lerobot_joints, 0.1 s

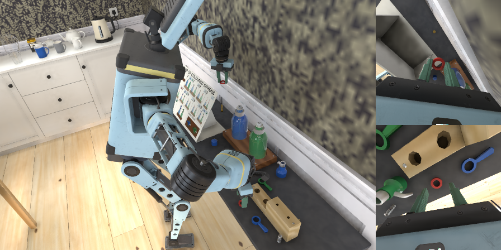R joints 104 77 -121 120 67 -59 48, 334 -393 43, 0 -1 -100, 4 -100 1, 52. L joints 126 52 -103 126 -85 85 -49, 394 219 257, 2 2 -100, 85 -53 0, 30. Torso joints 450. Base. Camera 141 -1027 941, 2 80 -61, 99 -11 -11
{"right_j1.pos": 104.1, "right_j2.pos": 76.9, "right_j3.pos": -120.6, "right_j4.pos": 120.2, "right_j5.pos": 66.6, "right_j6.pos": -59.5, "right_j7.pos": 48.2, "right_grip.pos": 47, "left_j1.pos": 125.6, "left_j2.pos": 52.3, "left_j3.pos": -102.8, "left_j4.pos": 126.2, "left_j5.pos": -85.1, "left_j6.pos": 84.6, "left_j7.pos": -49.1, "left_grip.pos": 27, "t1.pos": 449.9, "forward.pos": 0.0, "left.pos": 0.0, "turn_left.pos": 0.0}

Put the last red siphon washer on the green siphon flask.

{"right_j1.pos": 104.1, "right_j2.pos": 76.9, "right_j3.pos": -120.7, "right_j4.pos": 120.2, "right_j5.pos": 66.6, "right_j6.pos": -59.4, "right_j7.pos": 48.2, "right_grip.pos": 47, "left_j1.pos": 126.9, "left_j2.pos": 43.8, "left_j3.pos": -99.6, "left_j4.pos": 121.9, "left_j5.pos": -80.7, "left_j6.pos": 85.6, "left_j7.pos": -50.4, "left_grip.pos": 0, "t1.pos": 450.0, "forward.pos": 0.0, "left.pos": 0.1, "turn_left.pos": 0.0}
